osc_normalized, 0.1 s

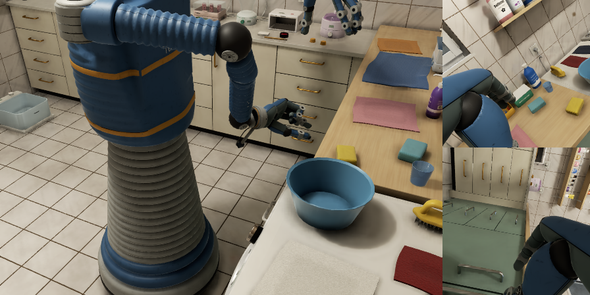R 602 259 821, 88 27 -38, -23 96 14, 23, tips 27 41 198, 28 109 200, 11 70 120, -18 65 106. L 627 292 1227, 20 -7 -98, -93 30 -21, 154, tips 27 17 196, 37 -167 198, 7 -168 200, -22 -169 194. Camera 912 -1199 1669, -36 76 -54, 90 43 0

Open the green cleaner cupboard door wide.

[0.003, -0.001, -0.028, -0.011, -0.026, -0.009, 0.71, 0.000, 0.000, 0.000, 0.000, 0.000, 0.000, 0.000, 0.000, 0.000, 0.000, 0.000, 0.000, 0.000, 0.000, 0.000, 0.000, 0.000, 0.000, -1.00, 0.000, 0.000, 0.000, 0.000, 0.000, 0.000, 0.000, 0.000, 0.000, 0.000, 0.000, 0.000]
